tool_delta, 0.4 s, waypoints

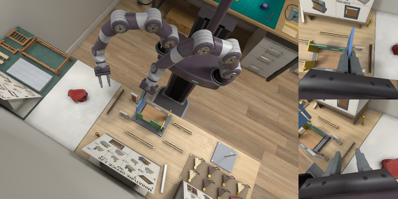R -187 1112 540, 17 71 -69, -97 -1 -25, 40. L 56 1033 418, -31 83 -47, -85 -1 53, 9. Base. Camera 1329, 8 92 37, 100 -9 0

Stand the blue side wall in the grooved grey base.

R500500500 L485499502503499497491 B500500500
